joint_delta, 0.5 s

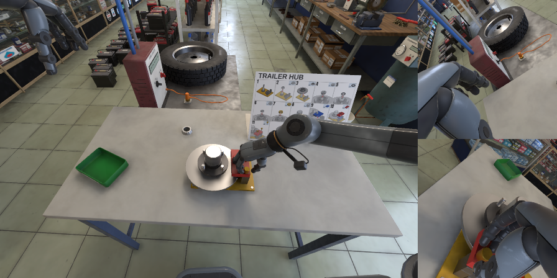R joints 56 83 -79 111 -61 40 118, 436 -148 967, 0 0 -100, 16 99 0, 23, tips 17 27 124, 25 66 124, 6 66 125, -13 40 67. L joints 50 81 -10 120 81 -98 45, 529 296 1316, 0 0 -100, -100 0 0, 96, tips 17 13 122, 29 -106 123, 6 -107 125, -18 -107 121. Torso joints 728. Head -2 49. Camera 128 -3 1480, 66 -2 -75, -4 -100 0

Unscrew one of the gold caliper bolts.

R501496499497498499501490t500506500i500496500m500495500r500500500
